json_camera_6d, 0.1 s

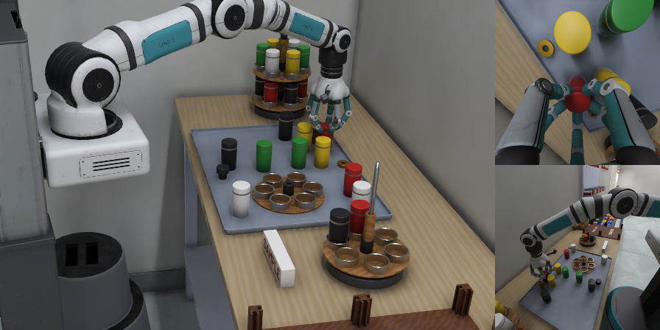R 222 -111 1951, -3 89 46, -37 -44 82, 35, tips 0 -25 146, 24 -8 145, 15 21 145, -15 21 145, -24 -8 145. Base. Camera 873, 3 -89 -46
{"arm": {"position": [0.222, -0.111, 1.951], "rotation": [-0.930, 0.147, -0.335, -0.365, -0.439, 0.821], "gripper": 0.035, "thumb": [0.000, -0.025, 0.146], "index": [0.024, -0.008, 0.145], "middle": [0.015, 0.021, 0.145], "ring": [-0.015, 0.021, 0.145], "little": [-0.024, -0.008, 0.145]}, "base": [0.000, 0.000, 0.000]}

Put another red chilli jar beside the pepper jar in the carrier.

{"arm": {"position": [0.223, -0.120, 1.947], "rotation": [-0.931, 0.147, -0.335, -0.365, -0.439, 0.821], "gripper": 0.020, "thumb": [0.000, -0.013, 0.140], "index": [0.006, -0.002, 0.136], "middle": [0.004, 0.006, 0.136], "ring": [-0.004, 0.005, 0.135], "little": [-0.007, -0.001, 0.136]}, "base": [0.000, 0.000, 0.000]}
